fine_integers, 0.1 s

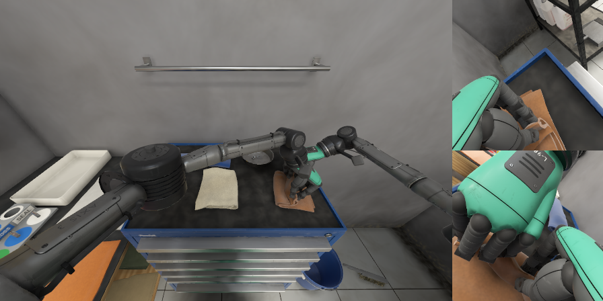R 498 -248 150, -7 27 -96, 6 96 27, 5, tips 15 31 125, 17 52 126, 4 52 126, -13 48 122, -27 49 109. L 404 -239 153, -7 16 -99, 8 99 15, 4, tips 12 -31 125, 19 -49 125, 4 -50 126, -13 -47 122, -27 -48 110. Base. Head 0 36. Camera 100 0 581, 79 0 -61, 0 -100 0
49783,-24792,14981,-797,-30366,-4167,524,1487,3147,12496,1668,5164,12565,416,5179,12620,-1283,4752,12164,-2715,4936,10937,40390,-23880,15304,-1150,-30578,-2398,426,1167,-3071,12531,1865,-4948,12522,379,-5047,12568,-1310,-4742,12157,-2719,-4847,10956,0,0,0,-11,6294

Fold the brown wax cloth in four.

49804,-24909,14932,-803,-30360,-4190,45,1687,5547,11696,1968,3764,12065,416,4679,12320,-1283,4951,12264,-2815,5136,10937,40310,-23991,15264,-1117,-30573,-2410,0,1667,-5671,11631,1965,-3748,12022,479,-4547,12268,-1211,-4743,12157,-2819,-5147,10956,7,2,3,-31,6291
